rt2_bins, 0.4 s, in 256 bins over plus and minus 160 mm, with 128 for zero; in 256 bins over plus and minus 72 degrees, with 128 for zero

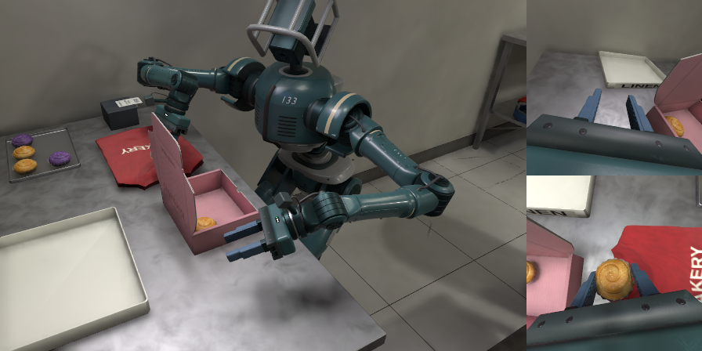R 432 -163 968, 50 -3 -87, 1 -100 4, 57. L 576 323 1004, 77 -55 -33, -58 -81 1, 45. Base. Camera 978 815 1596, -59 -59 -55, -71 70 1

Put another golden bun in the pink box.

0 141 204 129 131 127 142 122 128 128 128 128 128 128 151 128 128 128
